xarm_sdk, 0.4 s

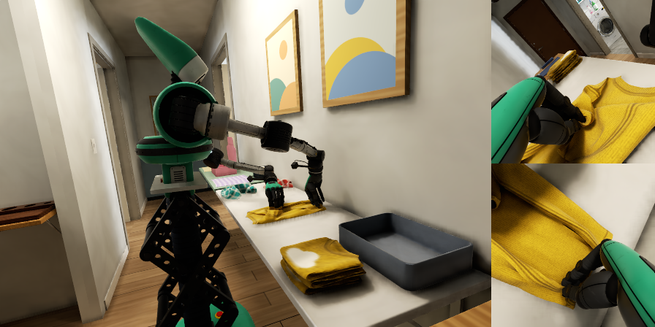R 546 -59 27, -2 -49 -87, 6 87 -49, 0, tips 15 39 125, 22 49 125, 8 50 125, -13 47 121, -27 49 109. L 354 -16 32, -13 -46 -88, 25 84 -48, 0, tips 12 -45 123, 22 -51 126, 3 -51 126, -13 -47 122, -28 -49 110. Base. Camera -28 -964 408, 28 95 -16, 95 -29 -9
right.set_servo_cartesian([546.1, -58.9, 26.9, -150.9, 0.6, 176.3])
right.set_gripper_position(0)
right.move_thumb(15.1, 39.0, 125.3)
right.move_index(22.1, 49.1, 125.3)
right.move_middle(8.2, 49.9, 125.3)
right.move_ring(-12.7, 47.2, 121.4)
right.move_little(-27.5, 48.8, 109.0)
left.set_servo_cartesian([354.3, -15.9, 32.2, -151.6, 0.6, 163.7])
left.set_gripper_position(0)
left.move_thumb(12.4, -45.1, 123.2)
left.move_index(22.3, -50.6, 125.8)
left.move_middle(2.8, -51.2, 125.7)
left.move_ring(-12.5, -46.7, 121.9)
left.move_little(-28.0, -48.8, 109.6)
base.move(0.0, 0.0, 0.0)

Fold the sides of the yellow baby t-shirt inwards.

right.set_servo_cartesian([546.3, -57.9, 26.6, -150.9, 0.6, 176.3])
right.move_thumb(20.4, 81.7, 101.0)
right.move_index(17.9, 26.3, 113.5)
right.move_middle(4.9, 38.4, 118.4)
right.move_ring(-12.7, 47.2, 121.5)
right.move_little(-27.4, 48.7, 109.0)
left.set_servo_cartesian([363.9, -20.6, 31.9, -153.5, 0.5, 161.8])
left.move_thumb(20.3, -79.5, 102.3)
left.move_index(17.7, -26.6, 114.0)
left.move_middle(4.7, -39.8, 119.7)
left.move_ring(-12.5, -46.6, 121.9)
left.move_little(-27.9, -48.8, 109.7)
base.move(0.2, 0.1, 0.0)
